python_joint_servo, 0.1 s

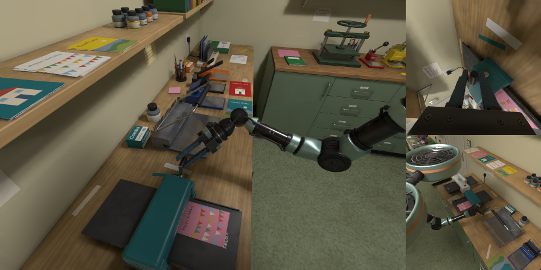R joints 77 15 -17 88 -127 65 56, 448 -389 118, 86 -12 -50, -40 47 -79, 26. Torso joints 734. Camera 631 2 616, -42 -62 -66, -84 55 2
arm.servo_j([1.350, 0.253, -0.301, 1.527, -2.219, 1.130, 0.974])
arm.gripper.move(0.026)
torso.move(0.734)

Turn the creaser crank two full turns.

arm.gripper.move(0.023)
